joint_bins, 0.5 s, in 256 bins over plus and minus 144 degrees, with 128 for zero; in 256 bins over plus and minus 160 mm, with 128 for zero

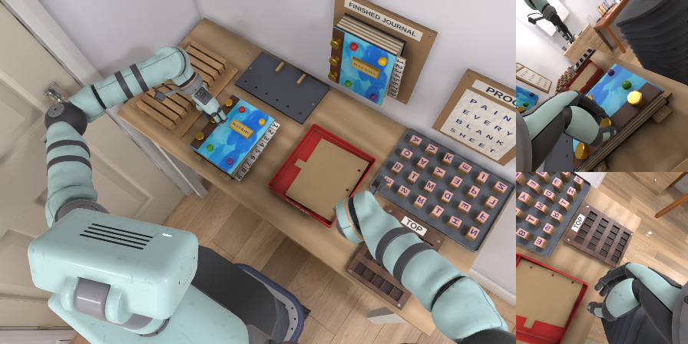R joints 134 74 -126 132 -88 59 -15, 394 -160 162, 29 64 -71, -28 -65 -71, 20, tips 13 23 104, 20 56 105, 5 56 105. L joints 55 70 -49 88 141 -86 -47, 485 281 60, -1 0 -100, 5 100 0, 15, tips 17 -26 104, 17 -54 105, 4 -53 104. Torso joints 242. Base. Camera 163 -223 1029, 24 29 -92, 54 -83 -12

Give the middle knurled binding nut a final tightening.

128 128 128 128 128 128 128 64 128 128 128 128 128 128 128 128 128 134 121 125 118 138 106 117 1 125 131 132 128 126 130 128 127 130 128 128 128 128
